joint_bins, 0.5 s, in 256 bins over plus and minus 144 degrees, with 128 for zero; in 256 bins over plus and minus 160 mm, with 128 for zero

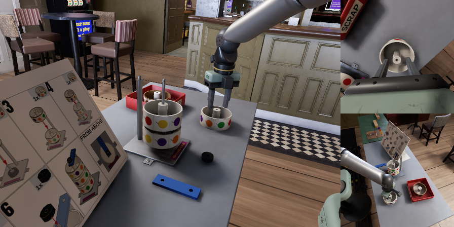R joints 26 25 -7 99 4 56 14, 479 -269 75, 0 0 -100, -75 -66 0, 50. Torso joints 452. Camera 350 503 410, 33 -83 -45, -92 -40 5

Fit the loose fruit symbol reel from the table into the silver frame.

128 130 128 129 128 125 128 115 128
